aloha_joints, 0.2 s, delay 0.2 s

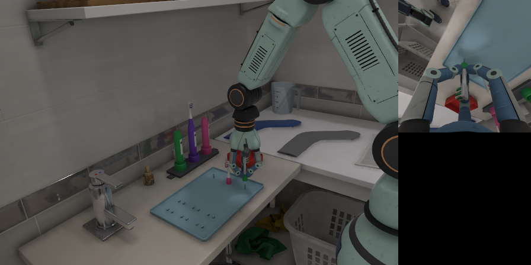R joints 3 20 123 1 30 -10, 389 -23 66, 0 0 -100, 99 11 0, 6, tips 0 -12 145, 9 6 144, -8 5 144. Torso joints 292. Base. Camera -75 696 573, 61 -69 -39, -76 -65 -6
[0.058, 0.350, 2.148, 0.017, 0.524, -0.180, 0.04, 0.000, -0.012, 0.145, 0.009, 0.006, 0.144, -0.008, 0.005, 0.144, 0.292, 0.000, 0.000, 0.000]

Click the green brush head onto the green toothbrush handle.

[0.058, 0.331, 2.144, 0.016, 0.548, -0.179, 0.00, 0.000, 0.005, 0.136, -0.009, -0.006, 0.131, 0.009, -0.006, 0.131, 0.292, 0.000, 0.000, 0.000]
